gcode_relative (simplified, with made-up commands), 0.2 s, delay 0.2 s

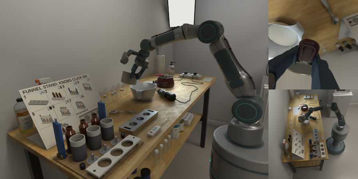R 732 -70 211, 52 0 -85, 54 78 33, 32. Base. Camera 85 952 484, 50 -81 -29, -86 -52 -4

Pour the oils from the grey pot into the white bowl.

G91 G1 X0.3 Y0.2 Z-0.2 A0.0 B0.0 C0.0 S0.0
